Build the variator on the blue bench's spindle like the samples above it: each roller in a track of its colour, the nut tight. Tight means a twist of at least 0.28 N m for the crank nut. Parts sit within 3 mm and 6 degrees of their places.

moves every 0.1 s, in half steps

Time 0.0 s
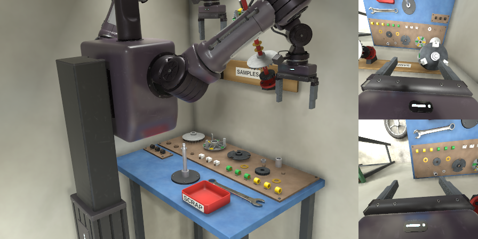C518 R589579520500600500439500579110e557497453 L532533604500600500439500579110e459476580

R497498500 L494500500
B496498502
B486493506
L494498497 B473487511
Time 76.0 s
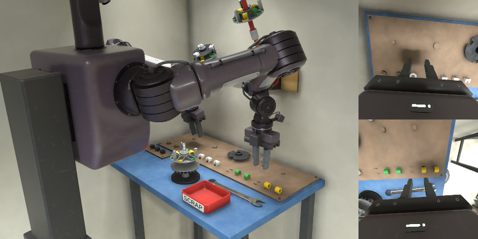C518 R564634519499600500564500423030e557529453 L514638616517598513561500421034e438538582

R527550482499506499500e506542503
R509524492501504499500e501520504
Re500508503
R497496500
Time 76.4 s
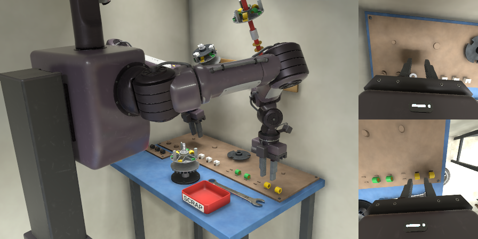C518 R568641517500600500561500421030e558534452 L514638617517598513561500421034e438538582

hold
R496504501
R494516500
R494524500
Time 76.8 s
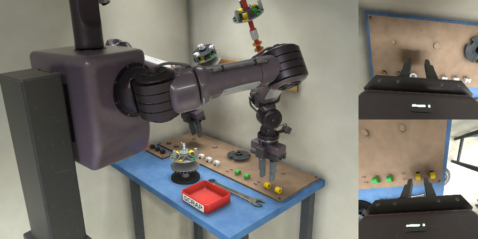C518 R568642517500600500561500421030e558536453 L514638617517598513561500421034e438538582

R497526500
R497522497
R497514497
R499508499
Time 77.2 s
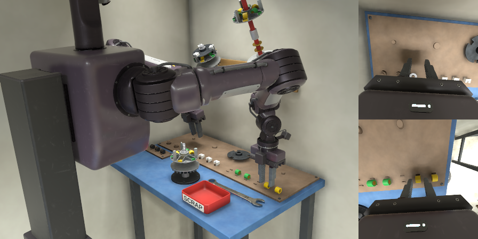C518 R567647517500600500561500421030e558538454 L514638617517598513561500421034e438538582

hold
hold
R497498500500500500470
hold
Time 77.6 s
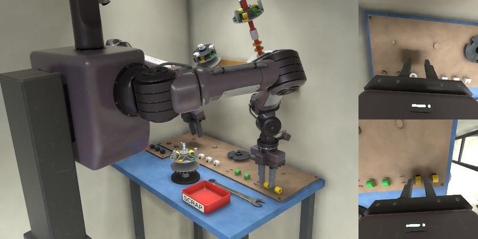C518 R567648518500600500561500421030e558539454 L514638617517598513561500421034e438538582

hold
hold
hold
hold
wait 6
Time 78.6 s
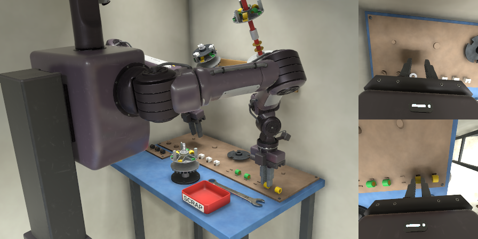C518 R567648518500600500561500421014e558539454 L514638617517598513561500421034e438538582

R496486499
R493470498
R473448501500496500500
R446436502500490500500
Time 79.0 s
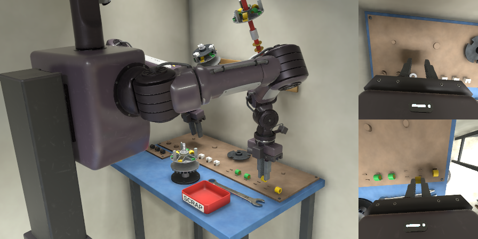C518 R563640518500600500563500422014e558535453 L514638617517598513561500421034e438538582

R418444505500486500500
R397460506499484501500
R387468510499482501500e488480531
R385470514500480500500
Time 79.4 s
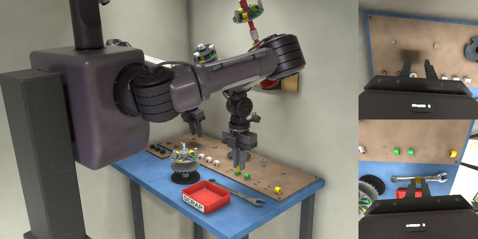C518 R541631520500600500572500431014e557530454 L514638617517598513561500421034e438538582

R388468523500478500500
R389468530499478501500
R393464540499476501500
R396464548500474500500
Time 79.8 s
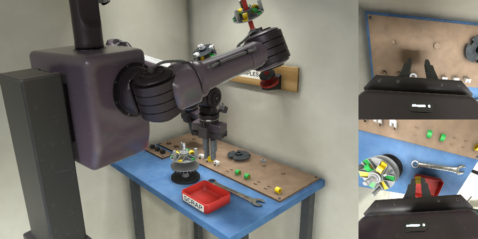C518 R518624528500600500584500445014e552526466 L514638617517598513561500421034e438538582

R400464553500474500500e448480579
R403466553500476500500
R417480544501480501500
R437500530501484501500
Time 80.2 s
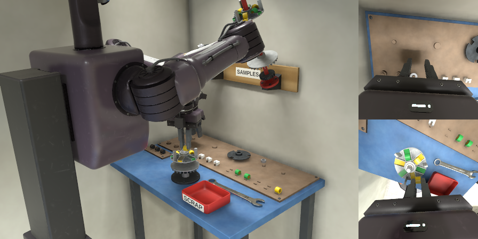C518 R498619539500600499592500460014e540523482 L513638617517598513561500421034e438538582

R467514515
R490520504
R499522499
R496520499
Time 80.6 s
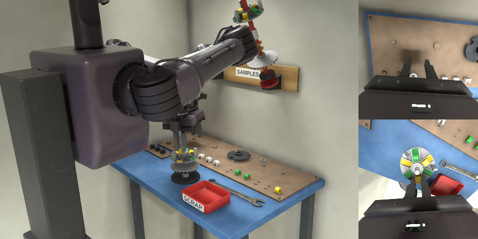C518 R495623541500600500592500462014e537526486 L514638617517598513561500421034e438538582

R496522499
R499520499
R500518497
R501514496
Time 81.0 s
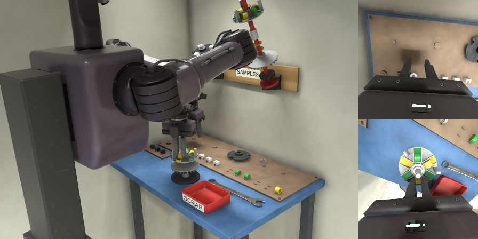C518 R495628541500600500592500462014e537528487 L514638617517598513561500421034e438538582

hold
R500500497
hold
hold
R500498497500498500510
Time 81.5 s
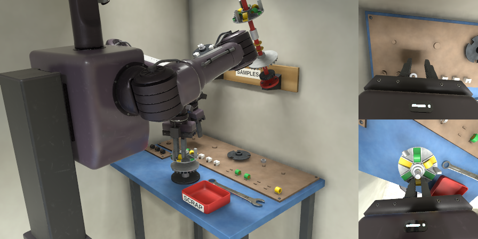C518 R495628541500600500592500462014e537529487 L514638617517598513561500421034e438538582

R500498497500498500504
hold
hold
hold
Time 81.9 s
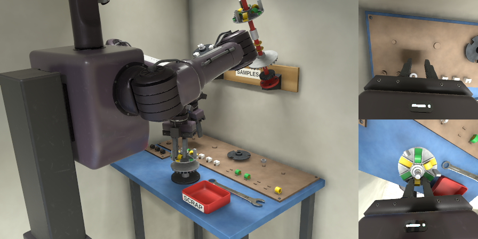C518 R495628541500600499593500462023e537529488 L514638617517598513561500421034e438538582

hold
hold
hold
R499494496
R499482496
